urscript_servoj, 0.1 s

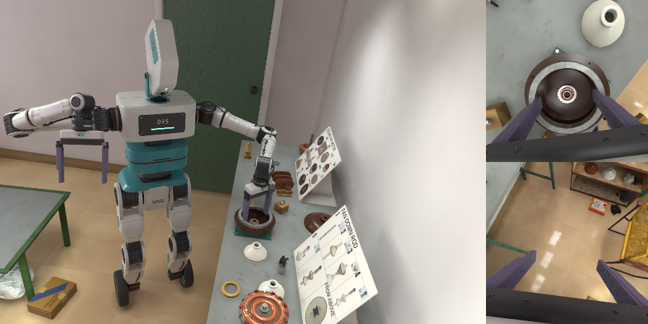R joints 114 71 -78 120 -88 106 -113, 425 -348 320, 39 -12 -91, -34 -94 -2, 128. L joints 70 53 -71 91 78 -93 45, 496 321 64, 0 0 -100, 17 -99 0, 106. Torso joints 397. Base. Camera 1568 -385 1024, -76 43 -48, 44 89 11
servoj([1.9840, 1.2476, -1.3625, 2.0990, -1.5380, 1.8421, -1.9725]) # right
rq_move(0) # right
servoj([1.2267, 0.9317, -1.2383, 1.5930, 1.3652, -1.6275, 0.7897]) # left
rq_move(43) # left
set_torso([0.397])
set_base([0.000, 0.000, 0.0000])

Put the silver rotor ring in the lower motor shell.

servoj([1.9841, 1.2493, -1.3623, 2.1004, -1.5377, 1.8417, -1.9725]) # right
servoj([1.2109, 0.9299, -1.2417, 1.5891, 1.3544, -1.6103, 0.7881]) # left
rq_move(0) # left
set_base([0.000, 0.000, 0.0002])
